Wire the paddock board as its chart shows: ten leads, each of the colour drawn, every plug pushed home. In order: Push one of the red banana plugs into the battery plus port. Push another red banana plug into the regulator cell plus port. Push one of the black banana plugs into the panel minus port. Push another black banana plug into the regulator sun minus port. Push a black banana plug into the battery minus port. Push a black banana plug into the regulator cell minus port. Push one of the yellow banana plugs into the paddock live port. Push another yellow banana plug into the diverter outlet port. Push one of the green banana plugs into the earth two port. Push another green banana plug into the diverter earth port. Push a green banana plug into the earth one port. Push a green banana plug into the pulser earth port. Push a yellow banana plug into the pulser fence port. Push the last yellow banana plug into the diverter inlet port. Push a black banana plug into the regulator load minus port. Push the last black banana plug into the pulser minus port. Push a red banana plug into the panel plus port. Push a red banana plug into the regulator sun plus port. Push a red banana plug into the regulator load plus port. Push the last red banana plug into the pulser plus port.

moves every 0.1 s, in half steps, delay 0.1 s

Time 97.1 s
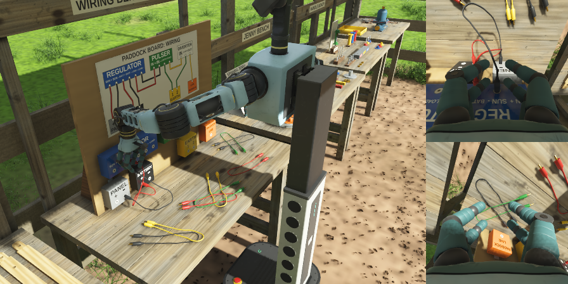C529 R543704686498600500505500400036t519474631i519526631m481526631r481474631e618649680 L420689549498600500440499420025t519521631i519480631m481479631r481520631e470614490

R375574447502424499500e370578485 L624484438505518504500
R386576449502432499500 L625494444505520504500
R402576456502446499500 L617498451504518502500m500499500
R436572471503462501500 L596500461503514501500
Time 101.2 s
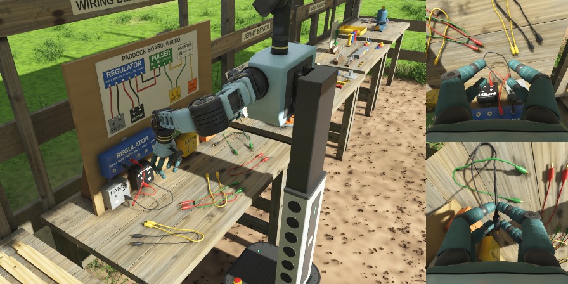C529 R529698680497600500546501411000t519491629i519507629m481511630r481488630e607650684 L452687535495600504429500430035t519526631i519474631m481474631r481526631e493603473

R529344506500536496500e504404558
R522342501500540496500e494392557 Le504504500
R516342500498540497500e488394549
R512342497499542498500e480402540
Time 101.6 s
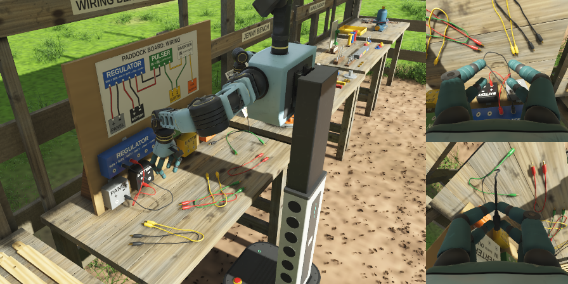C529 R533668681498600501523501403000t519491629i519507629m481511630r481488630e607633693 L452687535495600504429500430035t519526631i519474631m481474631r481526631e494604473

R509340495499542498500e471408534
R508340493499540498500e463416527
R506342494499536498500e464406522
R504354495499530498500e476394514 Le502502499
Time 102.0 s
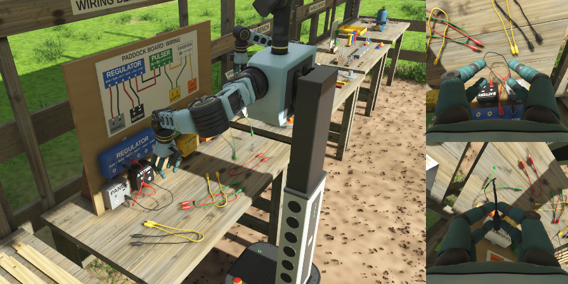C529 R534641680499600501500501400000t519491629i519507629m481511630r481488630e601618698 L452687535495600504429500430035t519526631i519474631m481474631r481526631e494604473

R504370495499524498500e489390504
R504396495497518499500e496404498
R505422497498512501500e499428494
R503454498500508500500e500458496
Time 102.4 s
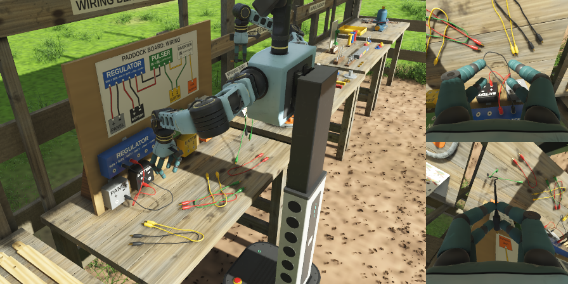C529 R534623680500600500488500401000t519491629i519507629m481511630r481488630e600601699 L452687535495600504429500430035t519526631i519474631m481474631r481526631e494604473

R503478501e501480497
hold
hold
hold
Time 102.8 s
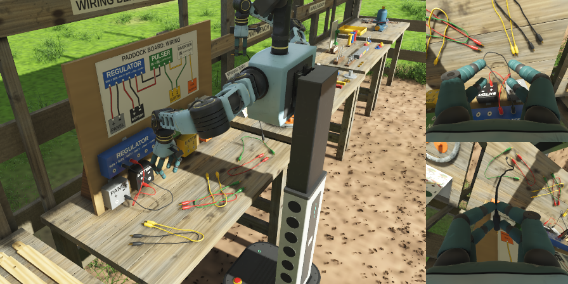C529 R534619680500600501486501401000t519491629i519507629m481511630r481488630e600599698 L452687535495600504429500430035t519526631i519474631m481474631r481526631e494605473

hold
hold
hold
hold
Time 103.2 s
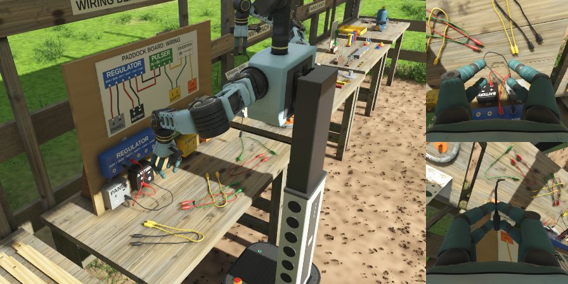C529 R534619680500600501486501401000t519491629i519507629m481511630r481488630e600599698 L452687535495600504429500430035t519526631i519474631m481474631r481526631e494605472

hold
hold
hold
hold
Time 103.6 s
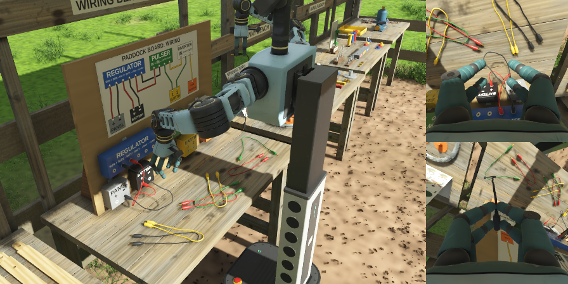C529 R534619680500600501486501401000t519491629i519507629m481511630r481488630e600599698 L452687535495600504429500430035t519526631i519474631m481474631r481526631e494605472

hold
hold
hold
hold
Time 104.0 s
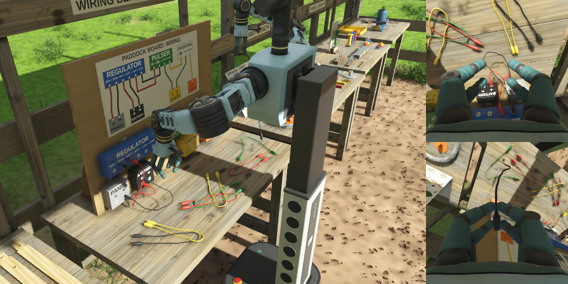C529 R534619680500600501486501401000t519491629i519507629m481511630r481488630e600599698 L452687535495600504429500430035t519526631i519474631m481474631r481526631e494605472

hold
hold
hold
hold
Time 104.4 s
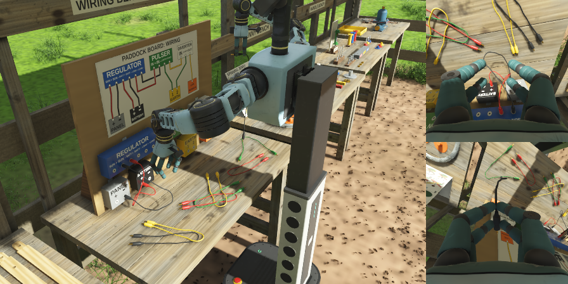C529 R534619680500600501486501401000t519491629i519507629m481511630r481488630e600599698 L452687535495600504429500430035t519526631i519474631m481474631r481526631e494605472

hold
hold
hold
hold
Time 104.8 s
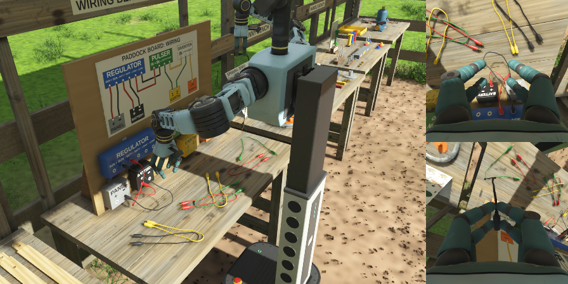C529 R534619680500600501486501401000t519491629i519507629m481511630r481488630e600599698 L452687535495600504429500430035t519526631i519474631m481474631r481526631e494605472

hold
hold
hold
hold
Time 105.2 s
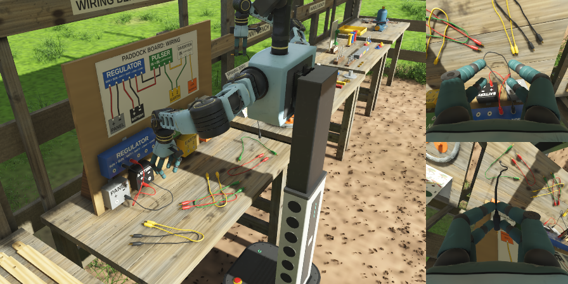C529 R534619680500600501486501401000t519491629i519506629m481511630r481488630e600599698 L452687535495600504429500430035t519526631i519474631m481474631r481526631e494605472

hold
hold
hold
hold
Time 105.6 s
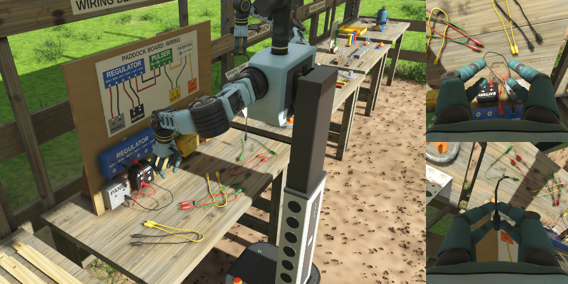C529 R534619680500600501486501401000t519491629i519506629m481511630r481488630e600599698 L452687535495600504429500430035t519526631i519474631m481474631r481526631e494605472

hold
hold
hold
hold
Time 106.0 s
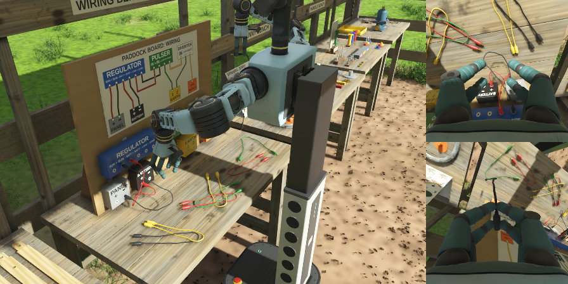C529 R534619680500600501486501401000t519491629i519506629m481511630r481488630e600599698 L452687535495600504429500430035t519526631i519474631m481474631r481526631e494605472

hold
hold
hold
hold
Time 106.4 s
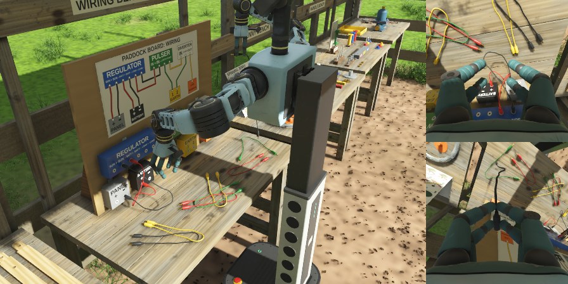C529 R534619680500600501486501401000t519491629i519506629m481511630r481488630e600599698 L452687535495600504429500430035t519526631i519474631m481474631r481526631e494605472

hold
hold
hold
hold
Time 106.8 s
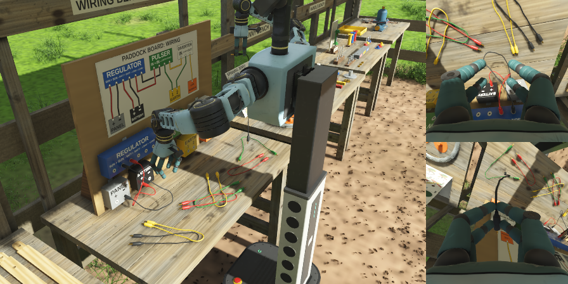C529 R534619680500600501486501401000t519491629i519506629m481511630r481488630e600599698 L452687535495600504429500430035t519526631i519474631m481474631r481526631e494605472

hold
hold
hold
hold
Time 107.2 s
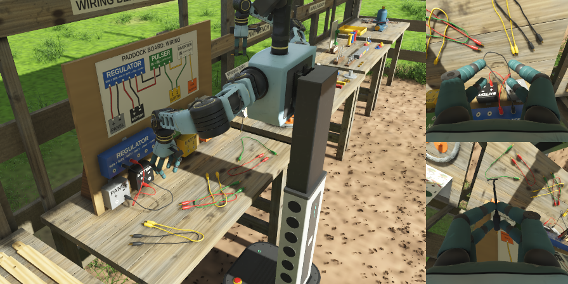C529 R534619680500600501486501401000t519491629i519506629m481511630r481488630e600599698 L452687535495600504429500430035t519526631i519474631m481474631r481526631e494605472

hold
hold
hold
hold
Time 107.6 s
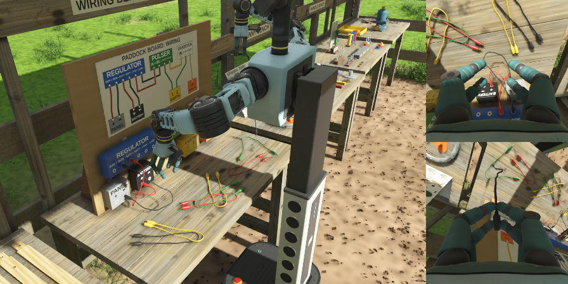C529 R534619680500600501486501401000t519491629i519506629m481511630r481488630e600599698 L452687535495600504429500430035t519526631i519474631m481474631r481526631e494605472

hold
hold
hold
hold
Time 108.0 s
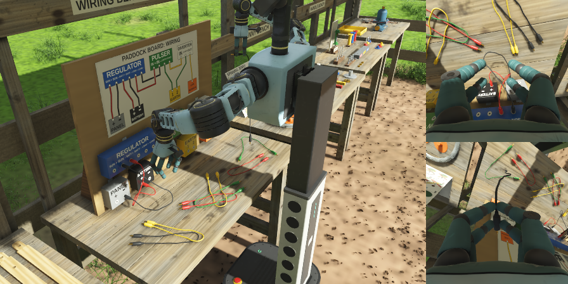C529 R534619680500600501486501401000t519491629i519506629m481511630r481488630e600599698 L452687535495600504429500430035t519526631i519474631m481474631r481526631e494605472

hold
hold
hold
hold
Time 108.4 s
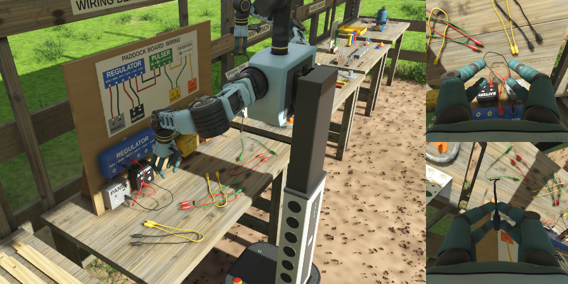C529 R534619680500600501486501401000t519491629i519506629m481511630r481488630e600599698 L452687535495600504429500430035t519526631i519474631m481474631r481526631e494605472

hold
hold
hold
R519500484498504501500
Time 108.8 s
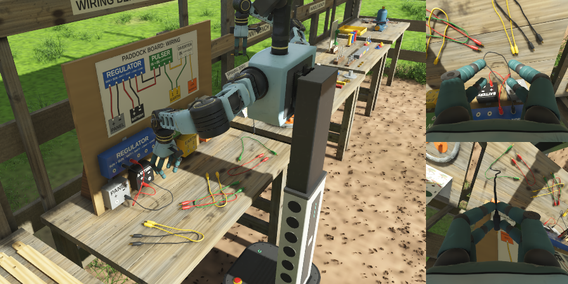C529 R534619680500600501486501401000t519491629i519506629m481511630r481488630e600599698 L452687535495600504429500430035t519526631i519474631m481474631r481526631e494605472

R538500470498508501500
R564498450498516501500
R583498436500524500500
R592498428499528498500
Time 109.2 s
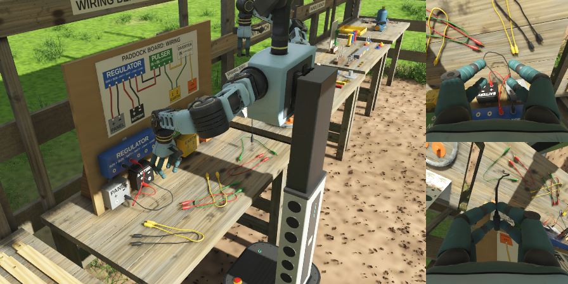C529 R541619674499600500480500402000t519491629i519506629m481511630r481488630e607599697 L452687535495600504429500430035t519526631i519474631m481474631r481526631e494605472

R591500430499528498500
R576500440499522498500
R559500455499516498500
R536500474
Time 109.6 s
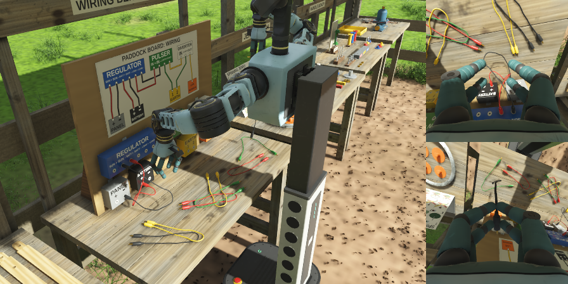C529 R556619662499600501464500407000t519491629i519506629m481511630r481488630e616600694 L452687535495600504429500430035t519526631i519474631m481474631r481526631e494605473

R518500487
hold
hold
hold
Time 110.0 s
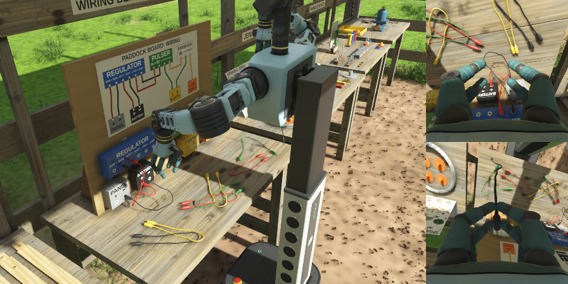C529 R558619661499600500463500407000t519491629i519506629m481511630r481488630e617601694 L452687535495600504429500430035t519526631i519474631m481474631r481526631e494605473

hold
hold
hold
B500501500
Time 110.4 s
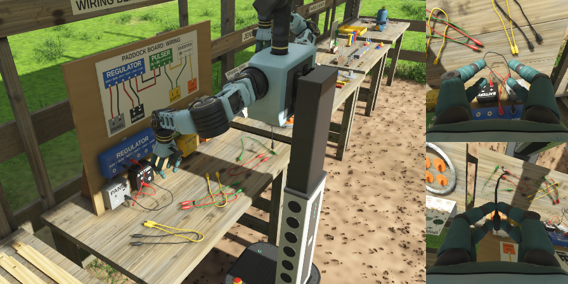C529 R558619661499600500463500407000t519491629i519506629m481511630r481488630e617601694 L452687535495600504429500430035t519526631i519474631m481474631r481526631e494605473

B500502500
B500504500
B500506500
B500508500
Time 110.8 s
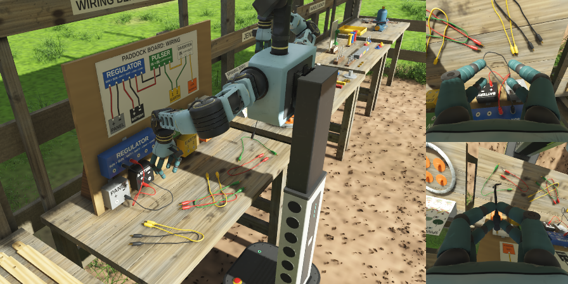C529 R558619660499600500463500407000t519491629i519506629m481511630r481488630e616601693 L451687534495600504429499430035t519526631i519474631m481474631r481526631e493605471

B500509500
B500509500
B500510500
B500510500
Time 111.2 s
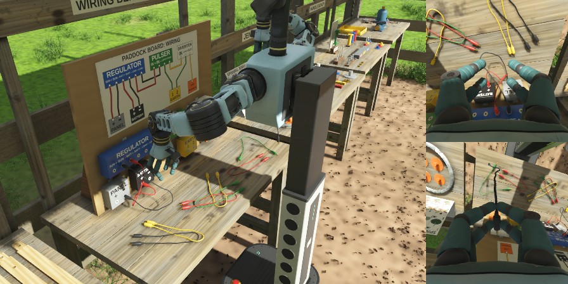C529 R555619656500600500463500407000t519491629i519506629m481511630r481488630e614601690 L449687530495600504429500430035t519526631i519474631m481474631r481526631e491605468

B500510500
B500510500
B500510500
B500509500
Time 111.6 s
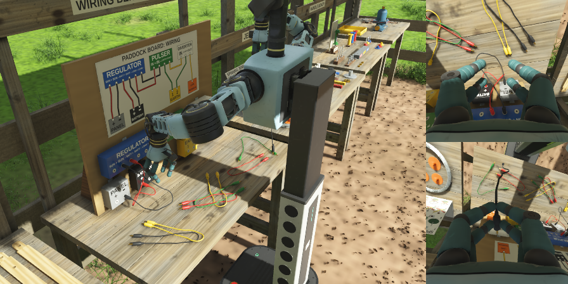C529 R553619653499600500463500407000t519491629i519506629m481511630r481488630e611601686 L446687527495600504429500430035t519526631i519474631m481474631r481526631e488605465

B500508500
B499507500
B499506500
B500504500
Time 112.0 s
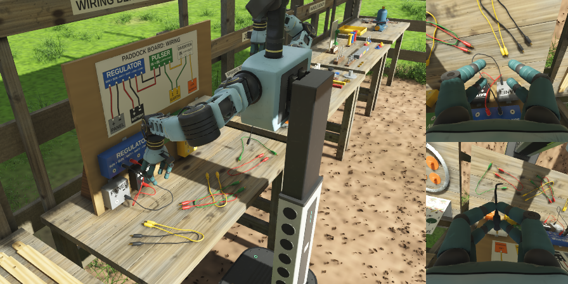C529 R551619651500600500463500407000t519491629i519506629m481511630r481488630e609601683 L444687524495600504429500430035t519526631i519474631m481474631r481526631e487605462

hold
B500503500
B500510500
B500522500
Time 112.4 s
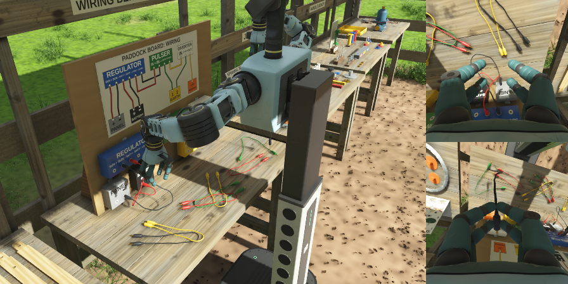C529 R550619650499600500463500407000t519491629i519506629m481511630r481488630e608601682 L444687523495600504429499430035t519526631i519474631m481474631r481526631e485605460

B500534500
B499545500
B499552501
B499557501
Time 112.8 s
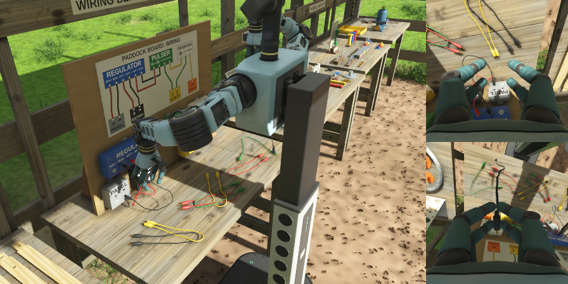C529 R542619637499600500463500407000t519491629i519506629m481511630r481488630e597600668 L435687511495600504429499430035t519526631i519474631m481474631r481526631e475605446

B500557500
B500554499
B500547500
B499538500
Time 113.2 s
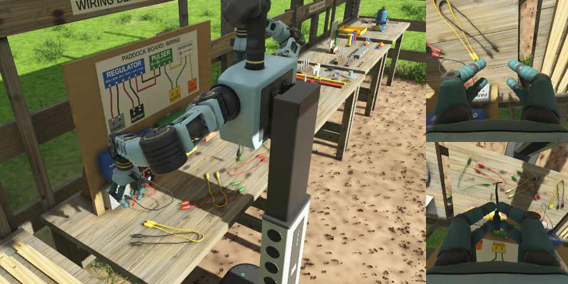C529 R527619617500600500463500407000t519491629i519506629m481511630r481488630e585601649 L421687491495600505429500430035t519526631i519474631m481474631r481526631e462605427

B500527500
B500514500
hold
hold
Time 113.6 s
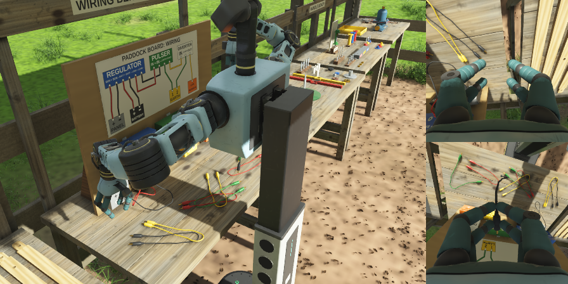C529 R521619608500600501463500407000t519491629i519506629m481511630r481488630e581601642 L415687482495600505429500430035t519526631i519474631m481474631r481526631e458605421

hold
hold
hold
hold
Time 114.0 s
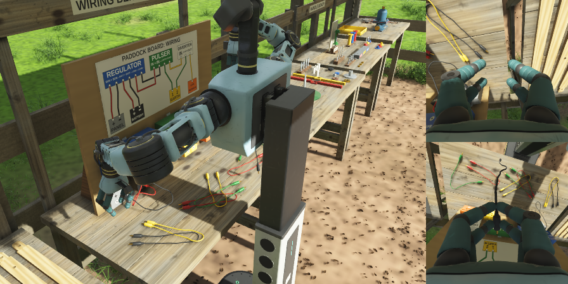C529 R523619611499600500463500407000t519491629i519506629m481511630r481488630e581601643 L416687484495600504429499430035t519526631i519474631m481474631r481526631e458605421

hold
hold
hold
hold
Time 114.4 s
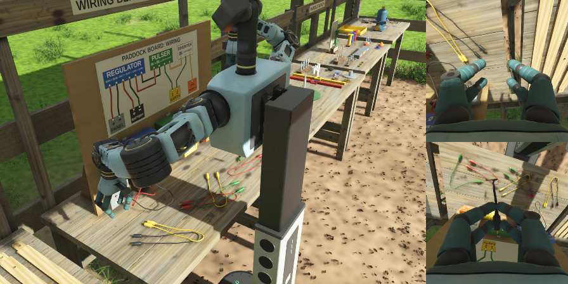C529 R522619610500600500463500407000t519491629i519506629m481511630r481488630e580601643 L416687483495600504429500430035t519526631i519474631m481474631r481526631e458605421

hold
hold
hold
R480500486
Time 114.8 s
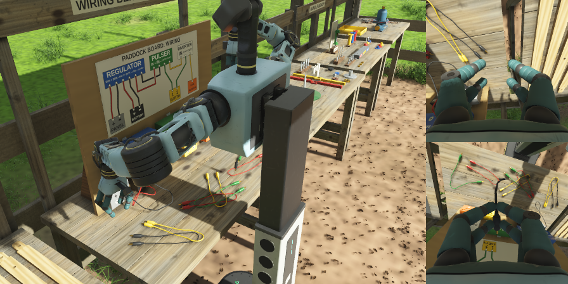C529 R522619610499600500463500407000t519491629i519506629m481511630r481488630e581601643 L416687483495600504429500430035t519526631i519474631m481474631r481526631e458605421

R457502475500502500500
R423508457
R400520446501504502500
R383538437501506502500
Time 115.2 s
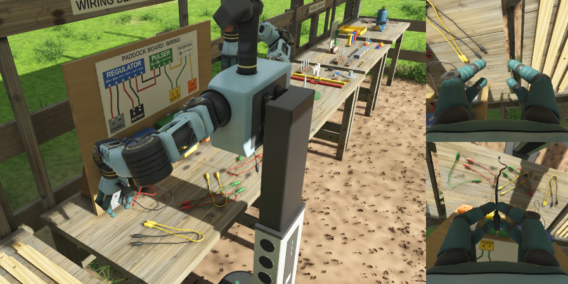C529 R514620605500600500462500407000t519491629i519506629m481511630r481488630e566597646 L416687483495600504429499430035t519526631i519474631m481474631r481526631e458605421

R377556431499506503500e360484504
R379570430499506503500e362492491
R383582433500508504500
R389592436500508504500
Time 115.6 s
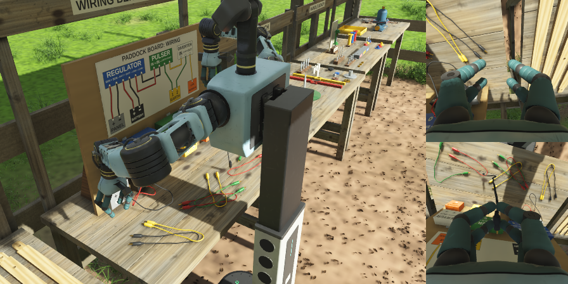C529 R490631592500600501458501409000t519491629i519506629m481511630r481488630e541595645 L416687483495600504429500430035t519526631i519474631m481474631r481526631e458605421

R394600440499508505500
R404612445499508505500
R415624451500510504500
R426634458500510504500e428552469
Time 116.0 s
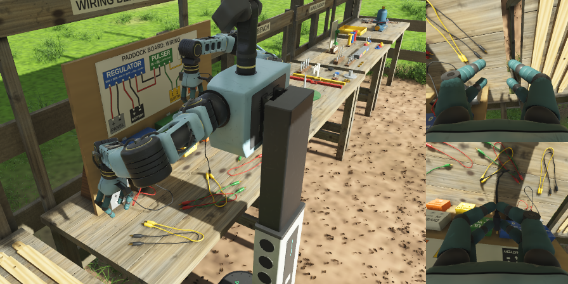C529 R472650582500600501454501411000t519491629i519507629m481511630r481488630e522601640 L416687483495600504429500430035t519526631i519474631m481474631r481526631e458605421

R436640464500508504500e435556465
R447644469501508506500e447560466 Le497498502
R454648474500508504500e453568465
R461652477500508504500e460570464
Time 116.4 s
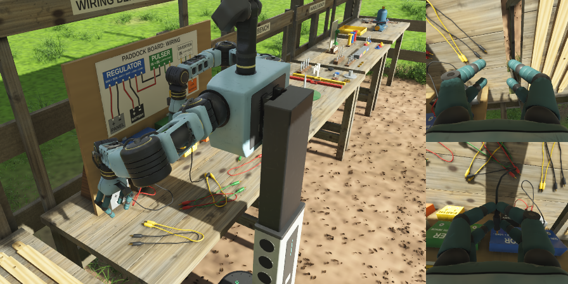C529 R462675576499600502449501414000t519491629i519507629m481511630r481488630e511611633 L416687483495600504429500430035t519526631i519474631m481474631r481526631e458604421

R465654481500508504500
R469656483500508504500
R468656486500508504500
R467656487500508504500
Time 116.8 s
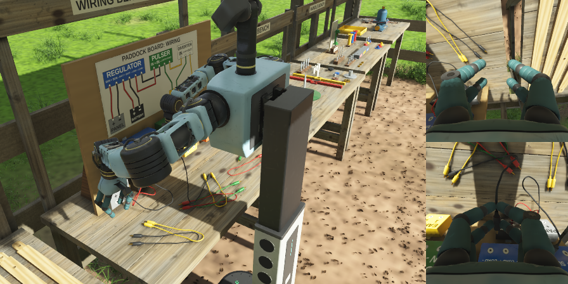C529 R456698573498600502445501416000t519491629i519507629m481511630r481488630e506625626 L416687483495600504429500430035t519526631i519474631m481474631r481526631e458605421

R463652492500506504500
R454636504500506504500e480568435
R446612516
R445574528
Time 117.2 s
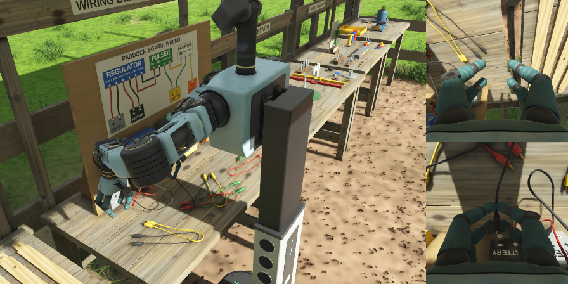C529 R448723572498600502442501419000t519491629i519507629m481511630r481488630e502637615 L416687483495600504429500430035t519526631i519474631m481474631r481526631e458604421

R451540534
R465514528
hold
hold
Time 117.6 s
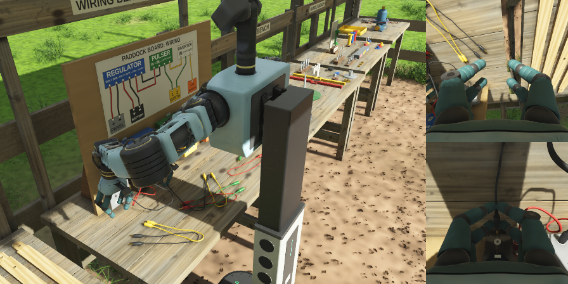C529 R440731577497600502442500419000t519491629i519507629m481511630r481488630e500640609 L416687483495600504429500430035t519526631i519474631m481474631r481526631e458604421

hold
hold
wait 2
R504500502
hold
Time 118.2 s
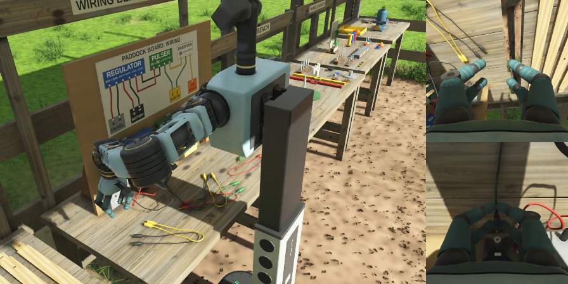C529 R440731577496600503442500419000t519491629i519507629m481511630r481488630e501640610 L416687483495600504429500430035t519526631i519474631m481474631r481526631e458604421

R504500502
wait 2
R501498502
R496498505501502502500
R492498507
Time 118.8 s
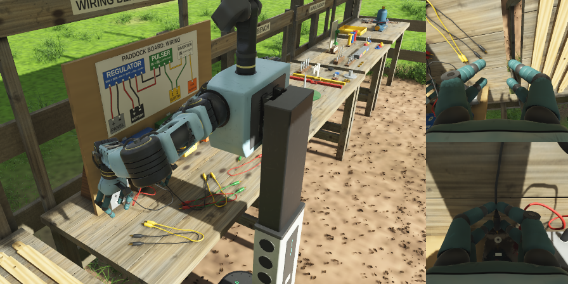C529 R440731577496600503442500419000t519491629i519507629m481511630r481488630e501640610 L416687483495600504429500430035t519526631i519474631m481474631r481526631e458604421

R490498506501504502500
R491498508
R491498508
R492500507
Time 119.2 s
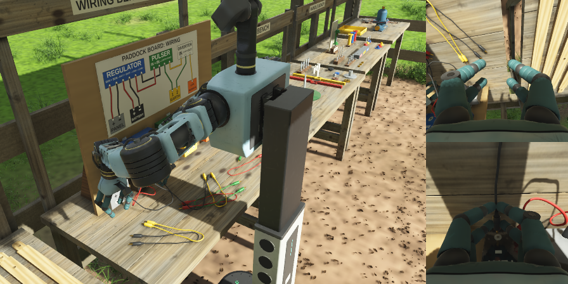C529 R437731579496600503440500420000t519491629i519507629m481511630r481488630e500640608 L416687483495600504429500430035t519526631i519474631m481474631r481526631e458604421

R492500507
R492498507
R492498507
R494498506
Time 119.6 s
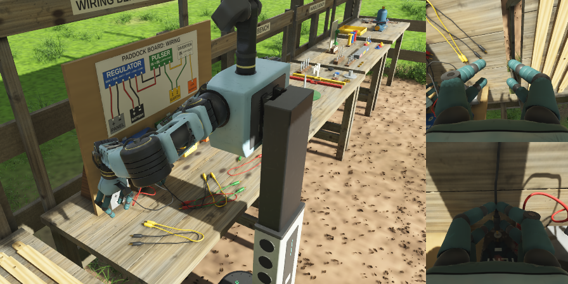C529 R436731580496600503440500420000t519491629i519507629m481511630r481488630e499640607 L416687483495600504429500430035t519526631i519474631m481474631r481526631e458604421

R497500507
hold
hold
hold
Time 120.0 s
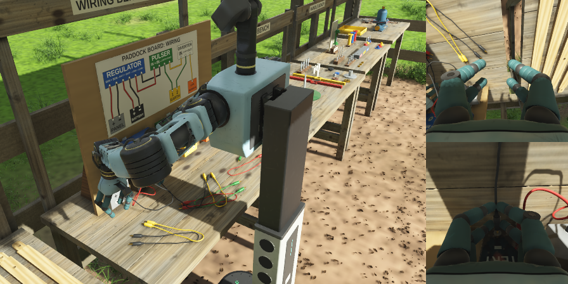C529 R435731580496600503440500420000t519491629i519507629m481512630r481488630e499641607 L416687483495600504429500430035t519526631i519474631m481474631r481526631e458604421

R503498501
R501498502t500519490i500472481m500468480r500532480
R496498505t500520489i500471480m500467479r500533479
R493498509i500470479r500534478
R492498510m500467478
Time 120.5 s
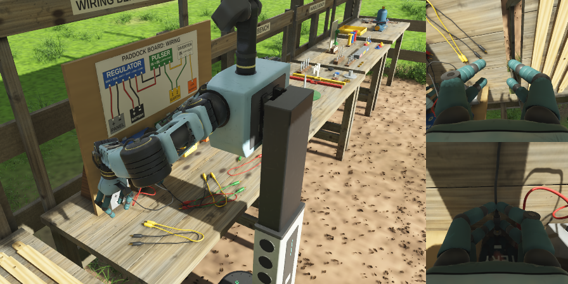C529 R434731581496600503440500420000t519491629i519506629m481511630r481489630e499641606 L416687483495600504429500430035t519526631i519474631m481474631r481526631e458604421

R490498511
R490498511
R488498512
R488498514
